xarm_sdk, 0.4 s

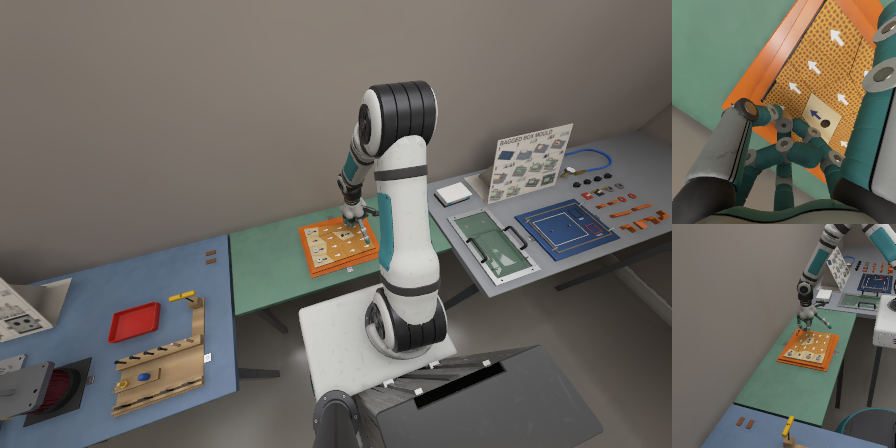R 505 -76 73, -2 -13 -99, 20 97 -13, 17, tips 0 -16 146, 112 -37 129, 10 13 147, -10 14 146, 20 7 93. Base. Camera 10 165 867, 53 -17 -83, -30 -95 0
arm.set_servo_cartesian([504.6, -75.8, 73.3, -172.4, 0.3, 168.3])
arm.set_gripper_position(91)
arm.move_thumb(0.0, -16.2, 146.2)
arm.move_index(112.1, -36.5, 129.3)
arm.move_middle(9.6, 13.0, 147.0)
arm.move_ring(-9.8, 13.8, 146.3)
arm.move_little(19.9, 6.7, 93.3)
base.move(0.0, 0.0, 0.0)

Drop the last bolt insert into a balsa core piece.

arm.set_servo_cartesian([483.0, -15.0, 62.4, -172.2, 0.0, 160.6])
arm.set_gripper_position(10)
arm.move_thumb(0.0, -11.1, 143.6)
arm.move_index(111.5, -35.9, 129.1)
arm.move_middle(6.9, 8.6, 144.6)
arm.move_ring(-7.7, 10.1, 144.2)
arm.move_little(20.0, 6.7, 93.2)
